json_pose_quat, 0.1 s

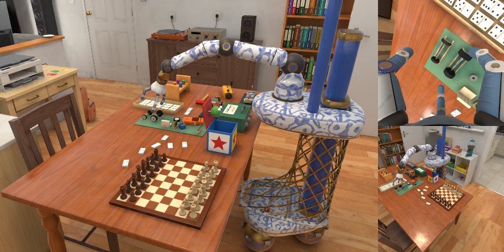R 792 117 101, 42 1 -91, -91 1 -42, 119, tips 0 -68 147, 58 34 146, -58 33 147. Base. Camera 59 1514 760, 30 -84 -46, -94 -34 0
{"arm": {"position": [0.792, 0.117, 0.101], "rotation": [0.155, -0.690, 0.692, -0.147], "gripper": 0.119, "thumb": [0.000, -0.068, 0.147], "index": [0.058, 0.034, 0.146], "middle": [-0.058, 0.033, 0.147]}, "base": [0.000, 0.000, 0.000]}

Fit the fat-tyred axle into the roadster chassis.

{"arm": {"position": [0.792, 0.117, 0.096], "rotation": [0.151, -0.690, 0.692, -0.148], "middle": [-0.058, 0.034, 0.147]}}
